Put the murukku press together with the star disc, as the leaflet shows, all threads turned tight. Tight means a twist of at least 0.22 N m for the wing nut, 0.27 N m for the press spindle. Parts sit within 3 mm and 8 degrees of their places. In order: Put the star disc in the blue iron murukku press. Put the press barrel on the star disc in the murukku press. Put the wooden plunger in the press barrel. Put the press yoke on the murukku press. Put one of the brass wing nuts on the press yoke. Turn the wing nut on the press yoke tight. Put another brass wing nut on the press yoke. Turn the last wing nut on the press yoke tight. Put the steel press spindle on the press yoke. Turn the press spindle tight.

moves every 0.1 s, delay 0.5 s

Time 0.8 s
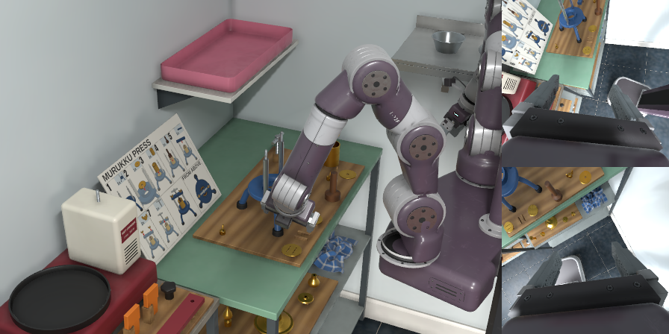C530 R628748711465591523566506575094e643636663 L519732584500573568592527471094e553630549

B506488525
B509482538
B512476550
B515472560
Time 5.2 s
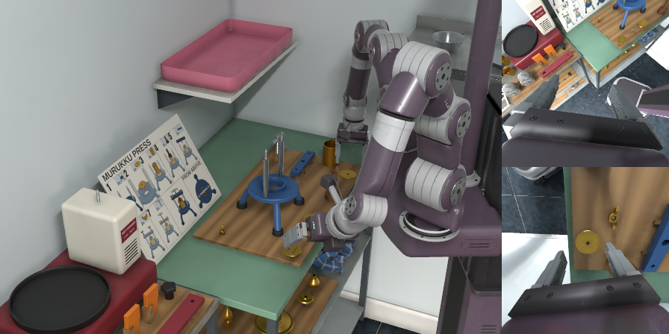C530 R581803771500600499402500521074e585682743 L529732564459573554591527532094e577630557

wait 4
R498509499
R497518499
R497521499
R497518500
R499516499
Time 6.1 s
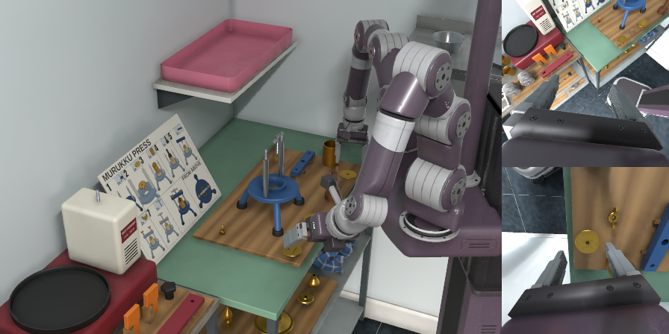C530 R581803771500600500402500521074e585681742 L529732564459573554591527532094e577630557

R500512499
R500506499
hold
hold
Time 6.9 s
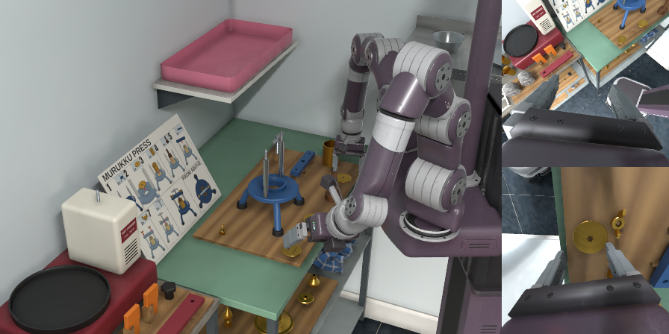C530 R579814771500600500402500521074e584692745 L530732564459573554591527532094e577630557

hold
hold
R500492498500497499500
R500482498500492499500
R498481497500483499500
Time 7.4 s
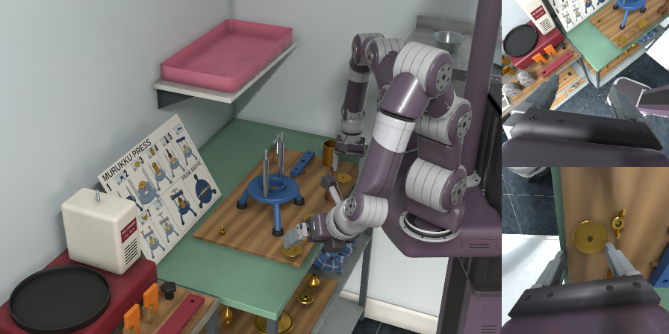C530 R579814771499600500402499521074e584692745 L530732564459573554591527532094e577630557

R497486495500475500500
R497491495500471500500
R497493495500470500500
R496495495500470499500
R496496495500470499500
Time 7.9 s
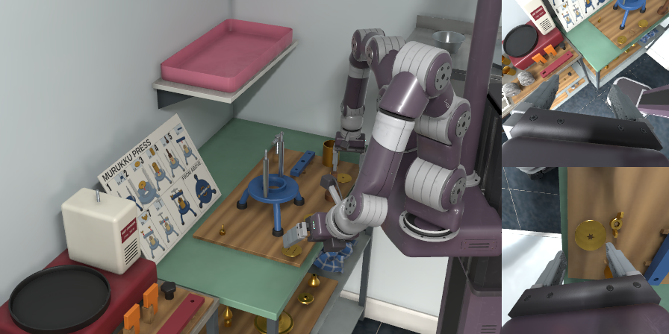C530 R578809770500600500400500507074e583687743 L529732564459573554591527532094e577630557

R496496495500470500500
R496495495500470500500
R497496495500471500500
R497496495500473500500
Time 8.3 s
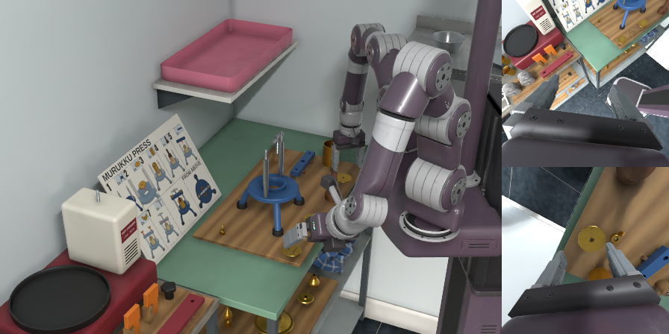C530 R577806769500600500407500463074e582684742 L530732564459573554591527532094e577630557

R497497496500478500500
R498497497500485500500
R499498498500493500500
R500499499500498500500
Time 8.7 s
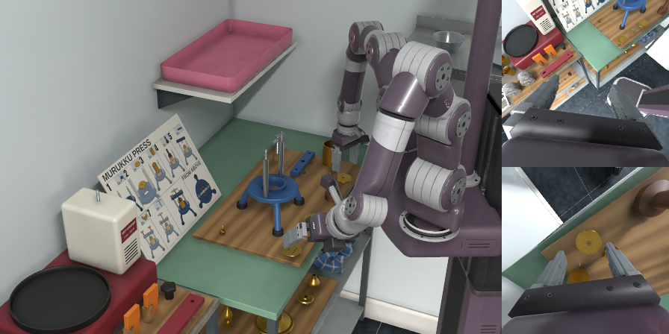C530 R575804767500600500433500425074e581682741 L529732564459573554591527532094e577630557

hold
hold
hold
hold
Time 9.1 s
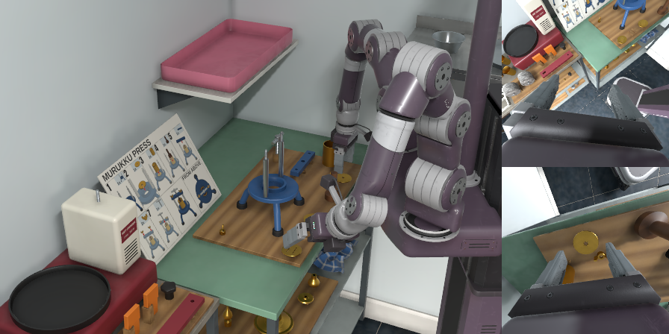C530 R574803766500600500453500412074e580681741 L529732564459573554591527532094e577630557

R500498499
hold
hold
hold
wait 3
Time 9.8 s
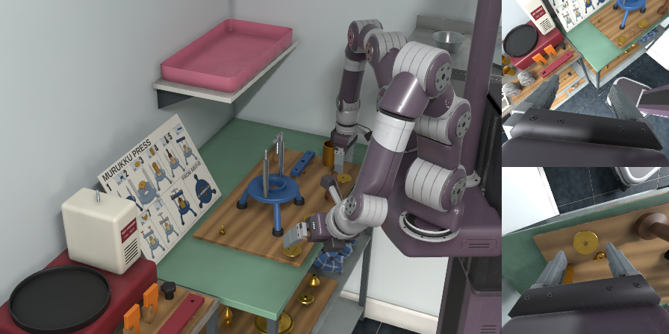C530 R574803766500600500453500412074e580681741 L529732564459573554591527532094e577630557

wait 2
R501508498
R501517498
R500520499
R500518499
R500514499
R501511499
R501506499
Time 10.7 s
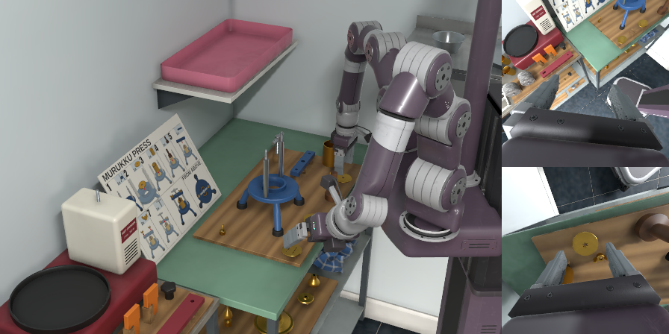C530 R574807765500600500453500412074e580684742 L529732564459573554591527532094e577630557

hold
hold
R500500499500500500479
hold
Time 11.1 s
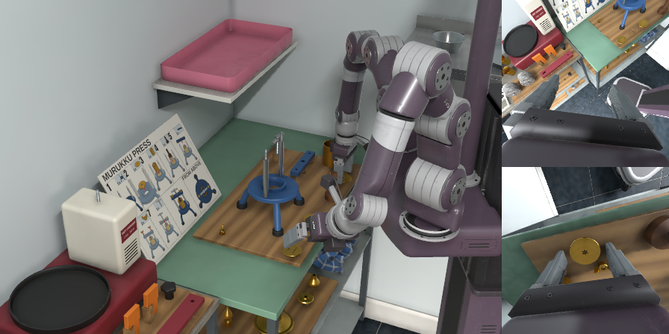C530 R574814765500600500453500412074e580691743 L529732564459573554591527532094e577630557

hold
hold
R501498499
R500488499
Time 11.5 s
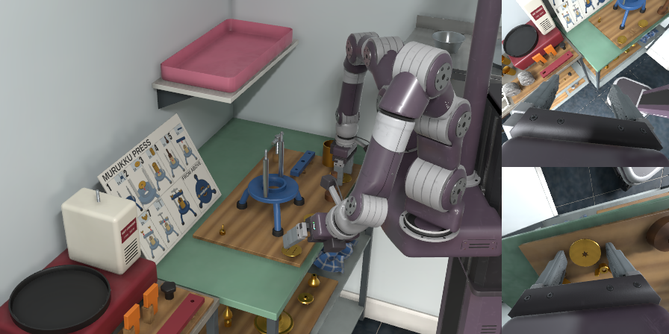C530 R574814765500600500453500412061e580691743 L529732564459573554591527532094e577630557

R499475499
R497463494500502500500
R493456487500504500500
R487456480499507500500
R483459474499509500500
